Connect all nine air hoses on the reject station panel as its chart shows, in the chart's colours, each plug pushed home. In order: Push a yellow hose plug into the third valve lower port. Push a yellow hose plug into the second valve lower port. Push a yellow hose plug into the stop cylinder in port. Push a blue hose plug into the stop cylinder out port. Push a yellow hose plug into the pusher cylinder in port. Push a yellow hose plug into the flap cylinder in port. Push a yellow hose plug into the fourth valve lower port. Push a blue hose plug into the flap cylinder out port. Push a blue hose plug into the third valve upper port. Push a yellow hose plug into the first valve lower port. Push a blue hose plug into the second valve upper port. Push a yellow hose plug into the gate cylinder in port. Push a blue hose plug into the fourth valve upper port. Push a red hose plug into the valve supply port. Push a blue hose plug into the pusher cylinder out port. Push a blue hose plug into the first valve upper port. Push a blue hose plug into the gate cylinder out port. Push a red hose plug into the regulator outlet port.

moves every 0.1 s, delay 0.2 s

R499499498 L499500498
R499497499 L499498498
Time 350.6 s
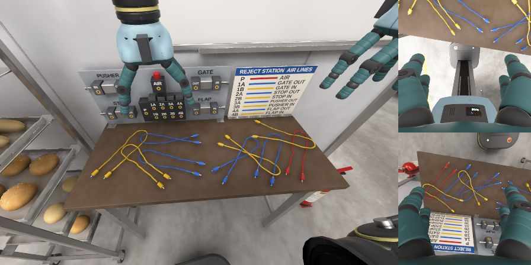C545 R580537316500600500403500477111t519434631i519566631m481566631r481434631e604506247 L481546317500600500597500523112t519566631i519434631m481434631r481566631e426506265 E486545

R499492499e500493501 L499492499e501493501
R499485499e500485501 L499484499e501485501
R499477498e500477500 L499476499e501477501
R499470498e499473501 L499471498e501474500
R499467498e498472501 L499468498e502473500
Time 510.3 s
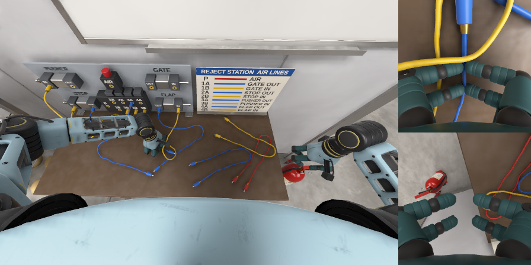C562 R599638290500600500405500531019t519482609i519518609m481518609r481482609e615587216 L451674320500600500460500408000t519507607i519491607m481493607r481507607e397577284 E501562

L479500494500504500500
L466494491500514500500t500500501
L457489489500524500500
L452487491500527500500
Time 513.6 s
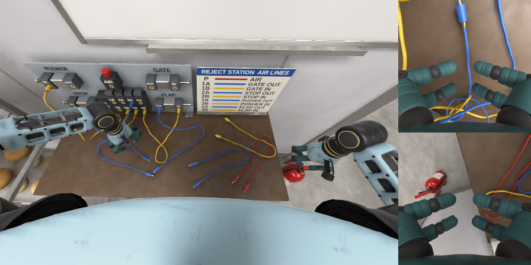C562 R599638290500600500405500531019t519482609i519518609m481518609r481482609e615587215 L425654317500600500430501428020t519518609i519482609m481482609r481518609e381562266 E501562

L504482496
L513479487500496501500
L522484478500489501500e498494498
L527492472500477500500
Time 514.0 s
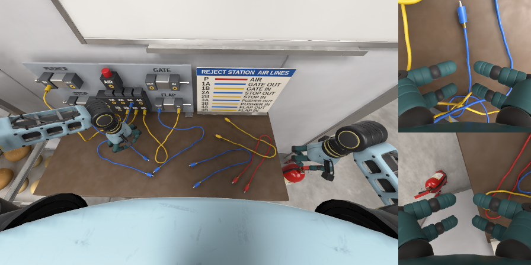C562 R599638290500600500405500531019t519482609i519518609m481518609r481482609e615587215 L427649314500600501432500427020t519518609i519482609m481482609r481518609e380561265 E501562

L528498472500465500500
L526503473500457500500
L525504476500454500500
L523506477500453499500
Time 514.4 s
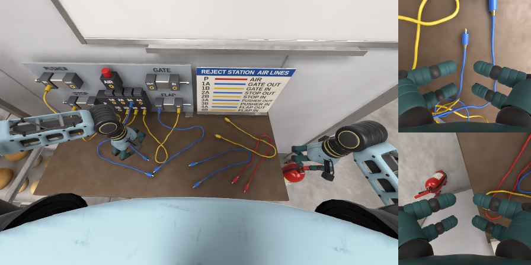C562 R599638290500600500405500531019t519482609i519518609m481518609r481482609e615587215 L436648306499600501460500408020t519518609i519482609m481482609r481518609e380561265 E501562

L522508478500453499500
L521511478500452499500
L521514478500453499500e508513509
L521519478500454499500
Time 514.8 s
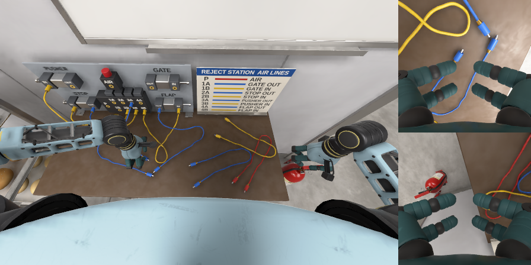C562 R599638290500600500405500531019t519482609i519518609m481518609r481482609e615587215 L443651299499600501516501401020t519518609i519482609m481482609r481518609e382565267 E501562

L520523479500459500500
L517523482500470500500
L514520485500482500500
L508513490
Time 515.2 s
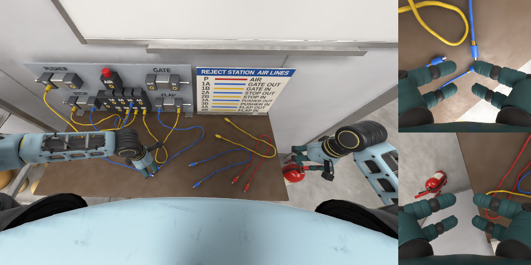C562 R599639290500600500405500531019t519482609i519518609m481518609r481482609e615587215 L451659292499600500563501422020t519518609i519482609m481482609r481518609e385571270 E501562

hold
hold
L500500499500500499500
hold
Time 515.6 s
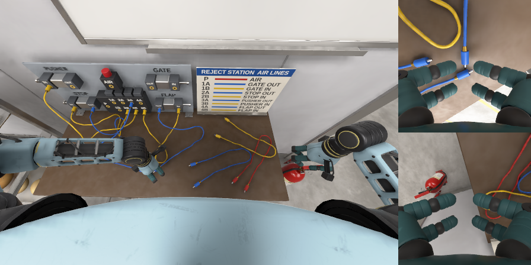C562 R599639290500600500405500531019t519482609i519518609m481518609r481482609e615587215 L452662290499600500566501425020t519518609i519482609m481482609r481518609e387574271 E501562

hold
L507503503500511500500
L514507507500522500500
L519513510500533500500e519508523
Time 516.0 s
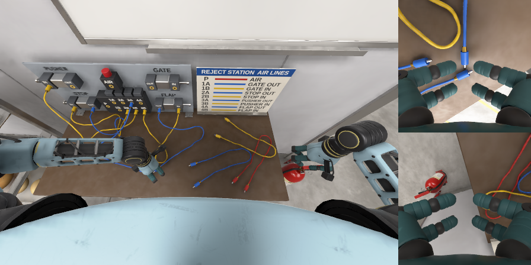C562 R599639290500600500405500531019t519482609i519518609m481518609r481482609e615587215 L453662290500600500564500423020t519518609i519482609m481482609r481518609e387574272 E501562

L519517509500536499500e520508523
L514520507501528499500
L508520503
L502514502501498500500
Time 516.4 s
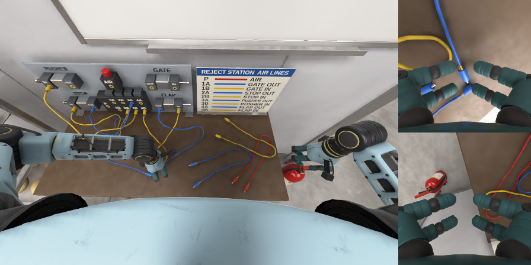C562 R599638290500600500405500531019t519482609i519518609m481518609r481482609e615587215 L459668293500600500528500404020t519518609i519482609m481482609r481518609e393577279 E501562

L499508502500486500500
L498503502500479500500
L498502503500477500500
L498503502500477500500
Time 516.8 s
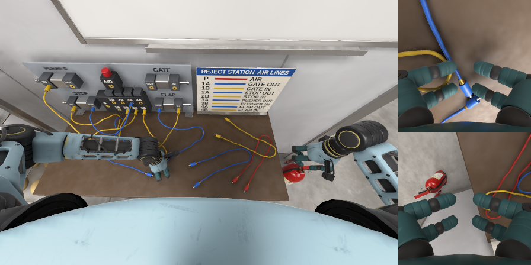C562 R599638290500600500405500531019t519482609i519518609m481518609r481482609e615587215 L460671295500600500539500408020t519518609i519482609m481482609r481518609e395579279 E501562

L497505502500478500500
L497505501501481500500
L497505501501484500500i500498501
L498505500500489500500i500497503
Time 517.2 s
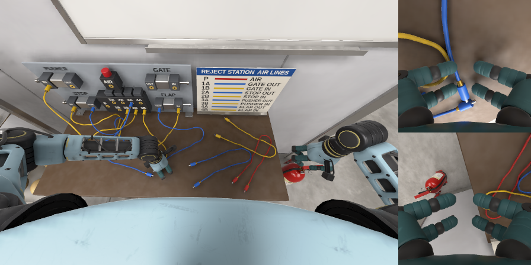C562 R599638290500600500405500531019t519482609i519518609m481518609r481482609e615587215 L459673296500600500563500423017t519518609i519485606m481482609r481518609e394581278 E501562

L498506500t500496500i500502503m500505500r500495500
hold
Lt500496501i500501504
Lt500496501i500496504r500496501
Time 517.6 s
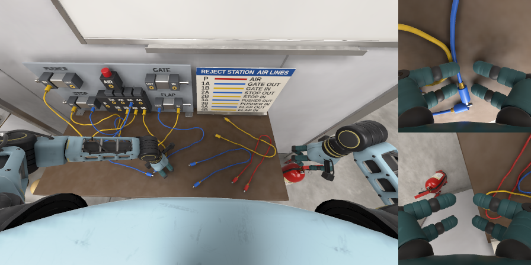C562 R599638290500600500405500531019t519482609i519518609m481518609r481482609e615587215 L459673297500600500569500428010t519515608i519488605m481485608r481514608e394582277 E501562

Lt500496501m500499501r500501501
Lt500496501
Lt500495501
Lt500496501
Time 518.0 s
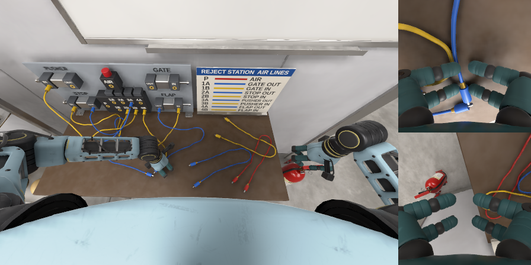C562 R599638290500600500405500531019t519482609i519518609m481518609r481482609e615587215 L459673296500600500569500428007t519510609i519487605m481485609r481514609e394582277 E501562

Lt499496501
Lt499496501
Lt500496501
Lt501496501
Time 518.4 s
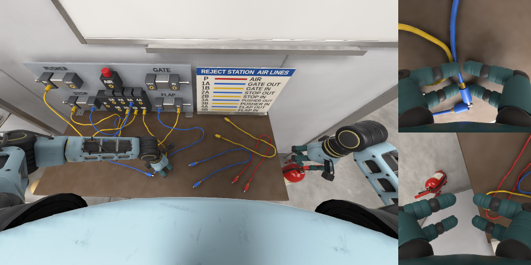C562 R599638290500600500405500531019t519482609i519518609m481518609r481482609e615587215 L459673296500600500569500428001t518504608i519487605m481485609r481514609e394582277 E501562

Lt500497498i500504500m500507496r500493496
Lt500494494i500511495m500515490r500485490
Lt500491490i500516489m500520484r500480484
Lt500491492i500514492m500518486r500482486
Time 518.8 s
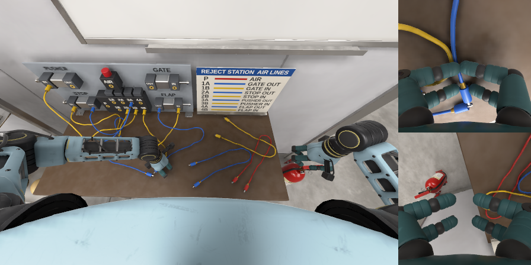C562 R599638290500600500405500531019t519482609i519518609m481518609r481482609e615587215 L459673296500600500569500428000t518500607i519490604m481487607r481511607e394582277 E501562

hold
L499503498
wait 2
L499494498e498494502
L499483498500502500500
